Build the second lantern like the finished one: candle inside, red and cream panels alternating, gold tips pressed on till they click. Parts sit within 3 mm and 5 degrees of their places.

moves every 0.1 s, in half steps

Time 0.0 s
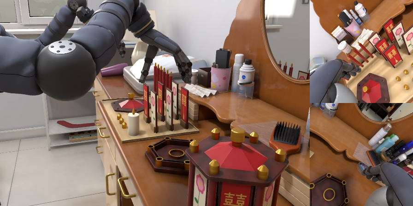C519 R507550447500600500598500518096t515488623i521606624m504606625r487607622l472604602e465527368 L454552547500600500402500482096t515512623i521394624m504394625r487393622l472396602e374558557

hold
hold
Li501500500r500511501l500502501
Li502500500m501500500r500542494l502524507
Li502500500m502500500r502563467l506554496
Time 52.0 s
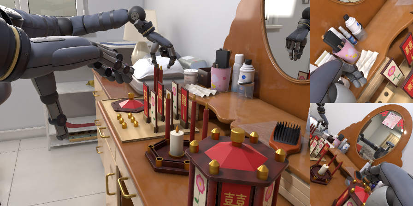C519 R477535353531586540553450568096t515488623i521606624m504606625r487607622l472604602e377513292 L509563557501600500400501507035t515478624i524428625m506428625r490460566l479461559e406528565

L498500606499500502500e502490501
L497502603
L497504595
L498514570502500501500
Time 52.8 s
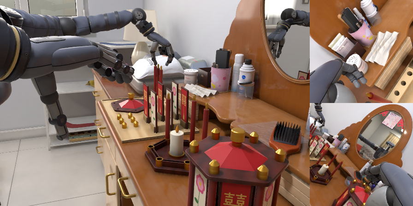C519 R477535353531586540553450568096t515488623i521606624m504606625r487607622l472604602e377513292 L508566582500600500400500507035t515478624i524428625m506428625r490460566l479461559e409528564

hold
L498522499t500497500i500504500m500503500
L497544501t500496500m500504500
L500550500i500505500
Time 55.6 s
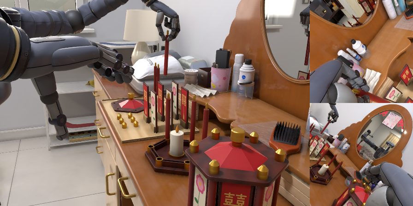C519 R477535353531586540553450568096t515488623i521606624m504606625r487607622l472604602e377513292 L513533537501600500400501507006t515465624i523447625m506442625r490458556l478459551e419521560

L513496394e537494481
L511502393500500500500
L512506391
L511508393
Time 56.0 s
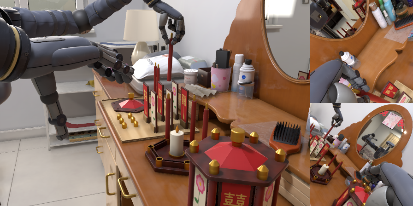C519 R477535353531586540553450568096t515488623i521606624m504606625r487607622l472604602e377513292 L515534514501600501400501507006t514465623i523447625m506442625r490458556l478459551e428521555

L513510394
L513510394
L511512393501500498500i500503499m500506497r500499499l500499500e552496457
L511510393
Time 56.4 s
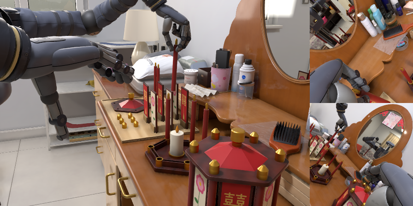C519 R477535353531586540553450568096t515488623i521606624m504606625r487607622l472604602e377513292 L518537491501600501400501506006t515465623i524447625m506442625r490458556l478458551e440521546

L511510393
L513512394
L513516394
L512518396
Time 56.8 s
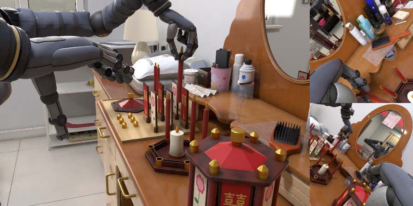C519 R477535353531586540553450568096t515488623i521606624m504606625r487607622l472604602e377513292 L521539468501600501400501507005t515465623i524448625m506442625r490457556l478458551e451521533

L510524397e541502434
L509532399e537500435
L510542402
L511554410501500498500
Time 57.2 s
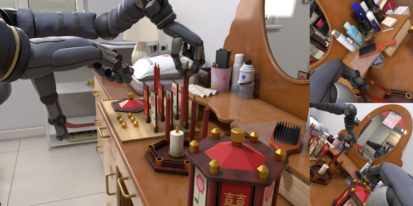C519 R477535353531586540553450568096t515488623i521606624m504606625r487607622l472604602e377513292 L523546449501600501400501506005t515465623i524448625m506442625r490457556l478458551e460522518

L510564421
L507578441
L504584461
L501568479
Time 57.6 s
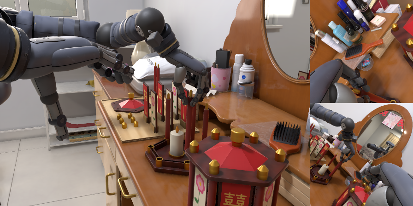C519 R477535353531586540553450568096t515488623i521606624m504606625r487607622l472604602e377513292 L524564435502600502400502507005t515465623i524448625m506442625r490457556l478458551e463530508

L500546494
L500522500
L499508502
hold
hold
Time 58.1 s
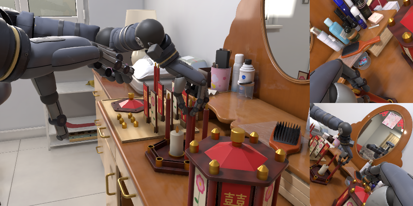C519 R477535353531586540553450568096t515488623i521606624m504606625r487607622l472604602e377513292 L524568435502600501400502507005t515465623i524448625m506442625r490457556l478458551e462533508

L501502496
L504504495
L503508497
L503512499
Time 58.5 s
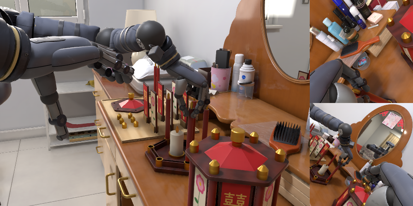C519 R477535353531586540553450568096t515488623i521606624m504606625r487607622l472604602e377513292 L525569434502600501400502507005t515465623i524448625m506442625r490457556l478458551e463534507

L500514500
L499512502
L499506502
hold
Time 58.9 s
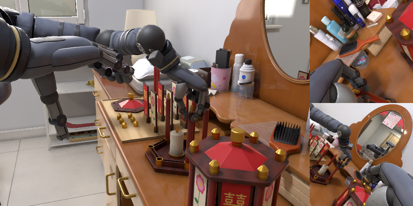C519 R477535353531586540553450568096t515488623i521606624m504606625r487607622l472604602e377513292 L525571434502600501400502507005t515465623i524448625m506442625r490457556l478458551e462535507

hold
L498508499e499498504
L496516501499500497500
L497518501
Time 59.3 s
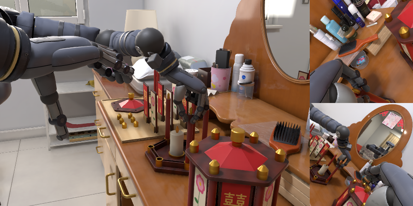C519 R477535353531586540553450568096t515488623i521606624m504606625r487607622l472604602e377513292 L525574434503600501400503507005t515465623i524448625m506442625r490457556l478458551e462535507

L497518501
L497510501
hold
L500502500
hold
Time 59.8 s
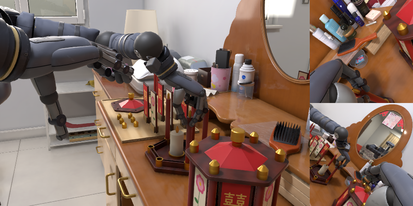C519 R477535353531586540553450568096t515488623i521606624m504606625r487607622l472604602e377513292 L524575434503600501400503506005t515465623i524448625m506442625r490457556l478458551e462537508

Lt500494499i499502500m500505498
Lt500498500i500501500m500502500
L500500500t500501500i500499500m500499500
L500498500t500502500i500498500m500498500
L500494500t500503500i500496500m500497500
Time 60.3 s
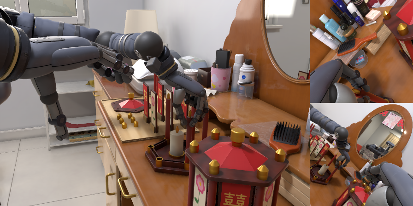C519 R477535353531586540553450568096t515488623i521606624m504606625r487607622l472604602e377513292 L524575434503600501400503506009t515467624i524447625m506440625r490457556l478458551e462537508

L500474500t500504500i500495500m500496500
L499452502t500511500i500483500m500489500r500501504l501502503
L498438512t500508500l500501503
L495438530500498500500t500506500r500502507l501502505
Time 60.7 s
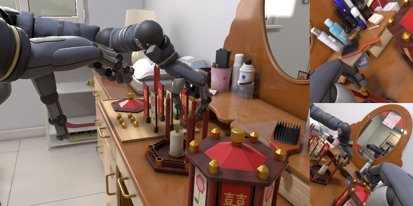C519 R477535353531586540553450568096t515488623i521606624m504606625r487607622l472604602e377513292 L524567435503600501400503506030t514476624i524432625m506431625r490458559l478460553e462533508

L494454564i500496500r500500504l500501503e489472549
L490476592500496500500t501501500r500500504
L486490608499494502500r500500502l500500502
L486498610499494502500r500500502
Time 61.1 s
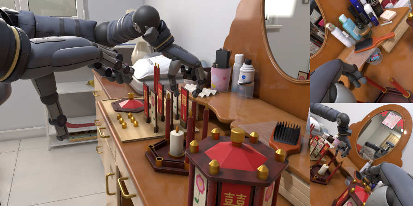C519 R477535353531586540553450568096t515488623i521606624m504606625r487607622l472604602e377513292 L522560452503600501400503503034t515478624i524428625m506429625r490459564l478461557e457530522

L486502610499494502500r500500502
L486502608500494500500l501500502e446500578
L486504608500494500500r500501501e444496571
L486504608499494502500e442496566
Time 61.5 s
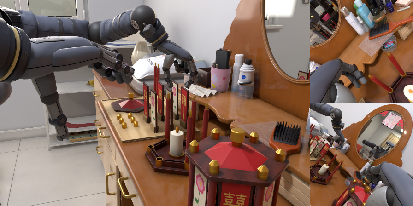C519 R477535353531586540553450568096t515488623i521606624m504606625r487607622l472604602e377513292 L519560475503600500400503499034t515478624i524428625m506429625r490459566l479461559e446530539

L486502608499494502500
L486502608
L486502608502496501500
L486502608501494503500
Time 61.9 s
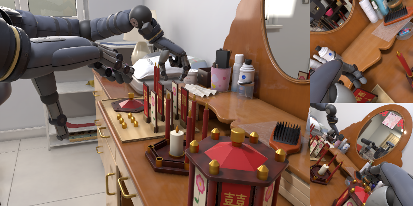C519 R477535353531586540553450568096t515488623i521606624m504606625r487607622l472604602e377513292 L517561496503600500400503496034t515478624i524428625m506429625r490460566l479461559e432530552

L486502608499492502500
L486502608e440488536
L486502608500494500500e439488533
L486502608500494500500e445488527
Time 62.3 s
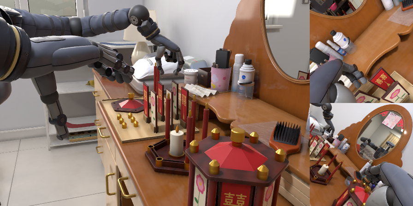C519 R477535353531586540553450568096t515488623i521606624m504606625r487607622l472604602e377513292 L514561522502600500400502491034t515478624i524428625m506429625r490460566l479461559e419528560

L486502608500494500500e449492522
L486502608500494500500e453492519
L486502608499494502500e463490514
L486502608499494502500
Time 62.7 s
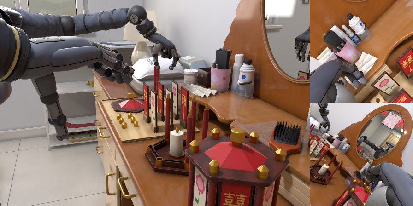C519 R477535353531586540553450568096t515488623i521606624m504606625r487607622l472604602e377513292 L511562542501600500401501487034t515478624i524428625m506429625r490460566l479461559e409526564

L486502608500494500500
L486502608502494501500
L486502608502494501500
L486502608500494500500
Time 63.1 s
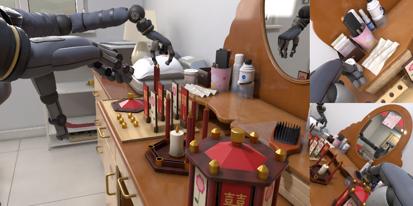C519 R477535353531586540553450568096t515488623i521606624m504606625r487607622l472604602e377513292 L508562569500600500402500482034t515478624i524428625m506429625r490460566l479461559e404525565

L487504606500494500500
L488506598
L491514571500498500500
L494520545500498500500
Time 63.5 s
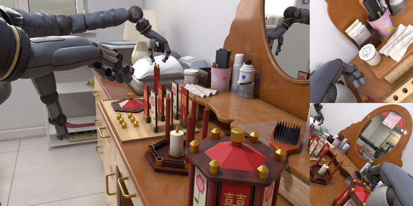C519 R477535353531586540553450568096t515488623i521606624m504606625r487607622l472604602e377513292 L505564589500600499402500480034t515478624i524428625m506429625r490460566l479461559e405526565

L497514520
hold
hold
hold
hold
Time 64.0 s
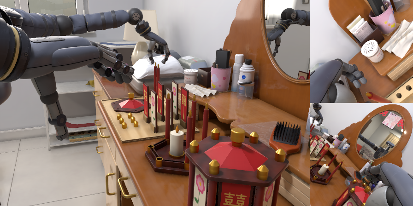C519 R477535353531586540553450568096t515488623i521606624m504606625r487607622l472604602e377513292 L505566591500600500402500479034t515478624i524428625m506429625r490460566l479461559e405526565

L500522500t500496500i500504500m500504500
L500542500
L500550500i500505500m500504500
L500544500t500497500i500505500m500504500
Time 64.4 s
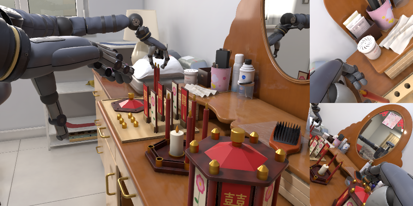C519 R477535353531586540553450568096t515488623i521606624m504606625r487607622l472604602e377513292 L505572591500600500402500479028t515475624i524432625m506432625r490460566l479461559e405528565

L500526500t500497500i500505500m501504500
L500508500i500505500m501504500
Lt500497500i500505500m500504500
Lt500497500i500505500m500505500
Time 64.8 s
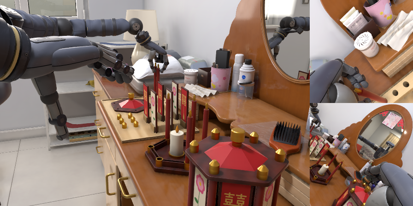C519 R477535353531586540553450568096t515488623i521606624m504606625r487607622l472604602e377513292 L505576591500600500402500479019t515472624i524438625m507437625r490460566l479461559e405529565

Lt500497500i500505500m500505500
Lt499497500i500505500m500505500
Lt499496500i500505500m500505500
L500496500i500505500m500505500
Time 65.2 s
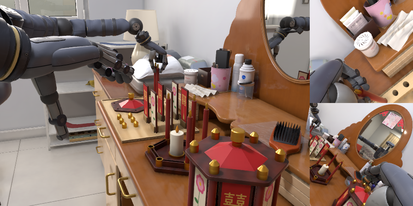C519 R477535353531586540553450568096t515488623i521606624m504606625r487607622l472604602e377513292 L505576591500600500402500479010t515469624i524445626m506443625r490460566l479461559e405529565

L500478500t500498499i499501499m500501499e499484502
L500454500t501494498i499502498m499502498r500500499l500500499e499480502
L499432497t501489496i499503498m499504497r500500497l500500497
L500422489t501489497i499505499
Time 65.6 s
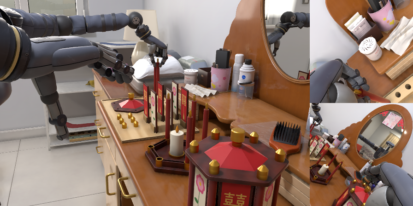C519 R477535353531586540553450568096t515488623i521606624m504606625r487607622l472604602e377513292 L505570591500600500402500479008t515468624i524445625m506444625r490460565l479461559e405526565

L499410474502502501500i499505499m500505498r500500497l501499497
L499404455r500500497
L498410435500502500500l501499498
L496424418500504500500r500500497l500500498
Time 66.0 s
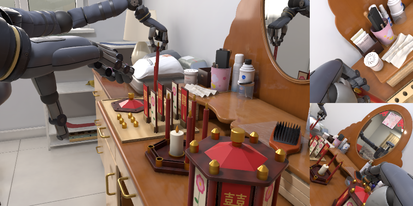C519 R477535353531586540553450568096t515488623i521606624m504606625r487607622l472604602e377513292 L505549582500600500402500480006t515466624i524446625m506444625r490460561l479460555e405522565

L496442405500504500500
L496454399r500499497l500500498
L496466394500502500500
L495474390500504500500
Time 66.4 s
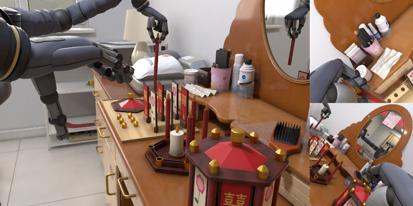C519 R477535353531586540553450568096t515488623i521606624m504606625r487607622l472604602e377513292 L504539564501600501402501482006t515466624i524446625m506444625r490459558l479460553e406521565

L496480388r500499498l500499498e518492498
L494486387498504499500
L494492387
L496496388500504500500r499498499
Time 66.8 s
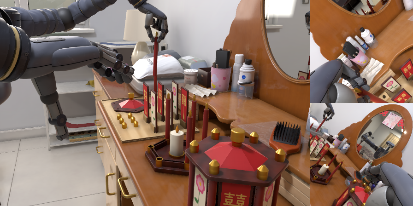C519 R477535353531586540553450568096t515488623i521606624m504606625r487607622l472604602e377513292 L502535537501600501401502484006t515466624i524446625m506444625r490458556l478459551e410520564

L496496388
L494498387
L494500387500504500500e558494474
L495502385e558488468
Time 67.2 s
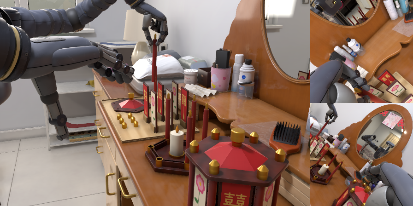C519 R477535353531586540553450568096t515488623i521606624m504606625r487607622l472604602e377513292 L501535513502600502401502486006t515466624i524446625m506444625r490457556l478458551e422519559

L496506388e564494464
L496510388500504500500e566500458
L495518390e566500452
L495524392500504500500
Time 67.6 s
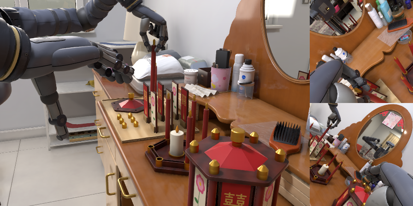C519 R477535353531586540553450568096t515488623i521606624m504606625r487607622l472604602e377513292 L500536491502600502401502489006t515466624i524446625m506444625r490457556l478458551e436518550

L494536394t500493498
L495546398498502499500t499495499i499503499m500504499
L497562409498504499500
L496576422500504500500
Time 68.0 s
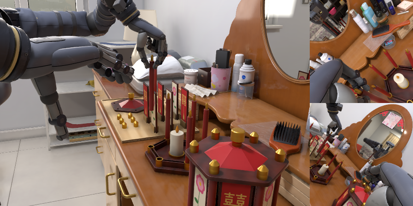C519 R477535353531586540553450568096t515488623i521606624m504606625r487607622l472604602e377513292 L499545469502600501400502490007t515467624i524446625m506444625r490457556l478458551e448522538

L497590444m500503498e523538466
L498592463500502500500
L498576482t500493498m500504498
L498552495t501492498
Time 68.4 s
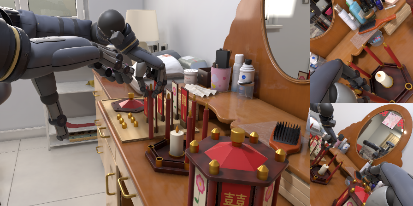C519 R477535353531586540553450568096t515488623i521606624m504606625r487607622l472604602e377513292 L499565458502600502400502493007t514467624i524446625m506444625r490457556l478458551e451531532

L500524500
L500508500
L500500500i499503498
hold
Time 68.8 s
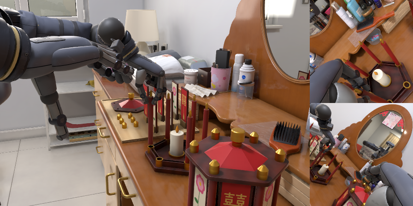C519 R477535353531586540553450568096t515488623i521606624m504606625r487607622l472604602e377513292 L499568457502600501400502492007t515467624i524446625m506443625r490457556l478458551e451533532

hold
hold
L500504500
L500510500
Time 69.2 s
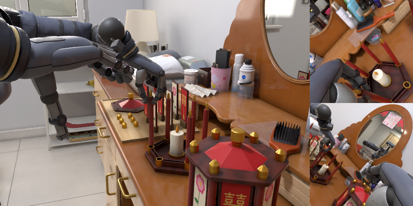C519 R477535353531586540553450568096t515488623i521606624m504606625r487607622l472604602e377513292 L499569458502600501400502492007t515467624i524446625m506443625r490457556l478458551e451533533

L498514499
L497512501
L499508502
Lm499505497
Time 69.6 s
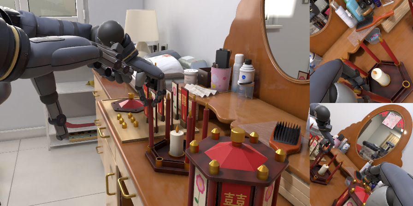C519 R477535353531586540553450568096t515488623i521606624m504606625r487607622l472604602e377513292 L498570458503600501400503492007t515467624i524446625m506444625r490457556l478458551e450534533

Lt501491497i499504499
hold
L500502500m500505498
L500494500
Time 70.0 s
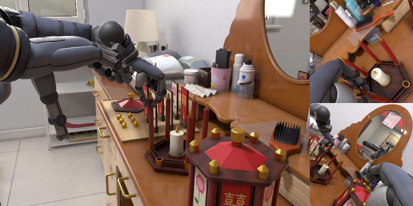C519 R477535353531586540553450568096t515488623i521606624m504606625r487607622l472604602e377513292 L498570458502600501400502493006t515467624i524446625m506444624r490457556l478458551e450534533

L500486500
L500486500
hold
hold
